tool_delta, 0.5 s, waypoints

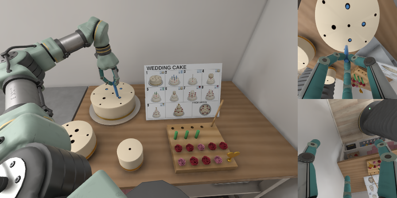R 503 248 -51, 0 100 0, -74 0 67, 142, tips 0 -82 147, 71 41 147, -71 41 147. L -170 380 580, 11 99 2, 28 -5 96, 8, tips 0 10 146, 12 -7 146, -10 -6 146. Base. Head 42 40. Camera 606, 0 64 77, 100 0 0

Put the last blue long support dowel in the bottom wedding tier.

R500500500 L585495511499501490492t500488493i485508491m515509490 E499500
